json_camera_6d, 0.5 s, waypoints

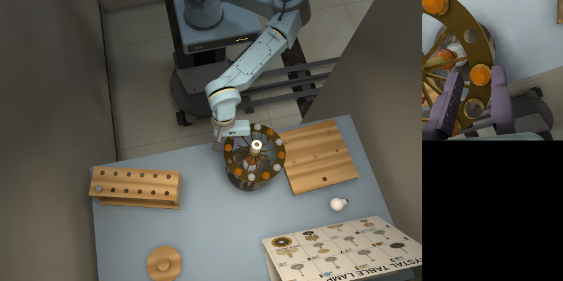R 38 14 1003, 3 71 70, -100 4 1, 31. Base. Camera 1947, -2 -35 -94
{"arm": {"position": [0.038, 0.014, 1.003], "rotation": [0.014, 0.699, -0.715, -0.999, 0.035, 0.014], "gripper": 0.031}, "base": [0.000, 0.000, 0.000]}

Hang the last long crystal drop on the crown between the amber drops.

{"arm": {"position": [-0.040, 0.017, 0.955], "rotation": [0.014, 0.699, -0.715, -0.999, 0.035, 0.015], "gripper": 0.031}, "base": [0.000, 0.000, 0.000]}
